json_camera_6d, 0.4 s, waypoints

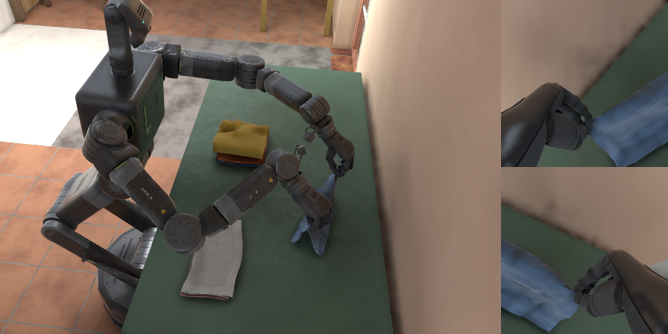R 180 155 1241, -2 72 69, 91 30 -29, 0, tips 16 37 125, 22 51 126, 8 52 126, -13 47 122, -28 49 110. L 273 14 1387, -3 74 67, -91 -30 29, 0, tips 16 -45 121, 20 -60 126, 3 -54 124, -12 -51 121, -28 -53 109. Base. Camera 1878, 2 -73 -68
{"right": {"position": [0.180, 0.155, 1.241], "rotation": [0.416, -0.625, 0.661, 0.909, 0.300, -0.288], "gripper": 0.000, "thumb": [0.016, 0.037, 0.125], "index": [0.022, 0.051, 0.126], "middle": [0.008, 0.052, 0.126], "ring": [-0.013, 0.047, 0.122], "little": [-0.028, 0.049, 0.110]}, "left": {"position": [0.273, 0.014, 1.387], "rotation": [-0.412, 0.599, -0.687, -0.911, -0.298, 0.286], "gripper": 0.000, "thumb": [0.016, -0.045, 0.121], "index": [0.020, -0.060, 0.126], "middle": [0.003, -0.054, 0.124], "ring": [-0.012, -0.051, 0.121], "little": [-0.028, -0.053, 0.109]}, "base": [0.000, 0.000, 0.000]}

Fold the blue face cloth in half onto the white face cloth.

{"right": {"position": [0.173, 0.116, 1.244], "rotation": [0.300, -0.651, 0.697, 0.954, 0.223, -0.201], "gripper": 0.000, "thumb": [0.022, 0.083, 0.096], "index": [0.018, 0.024, 0.111], "middle": [0.005, 0.038, 0.117], "ring": [-0.013, 0.047, 0.122], "little": [-0.028, 0.049, 0.110]}, "left": {"position": [0.240, -0.031, 1.397], "rotation": [-0.300, 0.643, -0.705, -0.953, -0.227, 0.198], "gripper": 0.000, "thumb": [0.022, -0.080, 0.098], "index": [0.019, -0.032, 0.113], "middle": [0.005, -0.043, 0.118], "ring": [-0.012, -0.050, 0.121], "little": [-0.028, -0.053, 0.109]}, "base": [0.000, 0.000, 0.000]}
